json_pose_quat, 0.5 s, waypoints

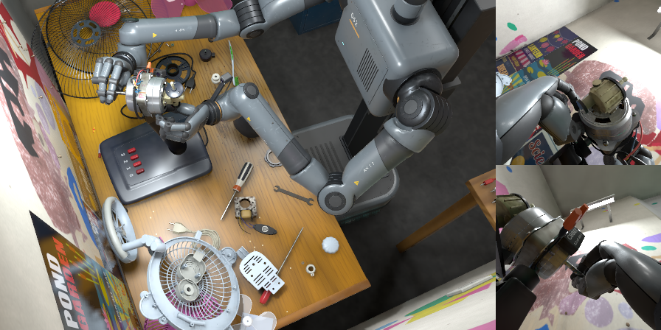R 758 -36 397, 47 88 4, 2 -5 100, 0, tips 17 44 121, 24 52 124, 6 46 121, -14 43 56. L 669 21 370, 88 -37 28, -29 -91 -28, 0, tips 17 -39 107, 25 -56 109, 6 -44 75, -13 -40 67. Base. Camera 676 587 1384, -16 -35 -93, -94 33 4
{"right": {"position": [0.758, -0.036, 0.397], "rotation": [0.162, 0.183, 0.670, 0.701], "gripper": 0.000, "thumb": [0.017, 0.044, 0.121], "index": [0.024, 0.052, 0.124], "middle": [0.006, 0.046, 0.121], "ring": [-0.014, 0.043, 0.056]}, "left": {"position": [0.669, 0.021, 0.370], "rotation": [0.040, 0.563, -0.202, 0.800], "gripper": 0.000, "thumb": [0.017, -0.039, 0.107], "index": [0.025, -0.056, 0.109], "middle": [0.006, -0.044, 0.075], "ring": [-0.013, -0.040, 0.067]}, "base": [0.000, 0.000, 0.000]}

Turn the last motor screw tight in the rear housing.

{"right": {"position": [0.758, -0.037, 0.398], "rotation": [0.162, 0.184, 0.670, 0.701], "index": [0.024, 0.051, 0.124], "middle": [0.006, 0.048, 0.123], "ring": [-0.014, 0.044, 0.054]}, "left": {"position": [0.669, 0.021, 0.373], "rotation": [-0.035, 0.536, -0.334, 0.775], "gripper": 0.001, "thumb": [0.018, -0.042, 0.105], "index": [0.024, -0.049, 0.106], "middle": [0.006, -0.044, 0.070], "ring": [-0.013, -0.040, 0.063]}}
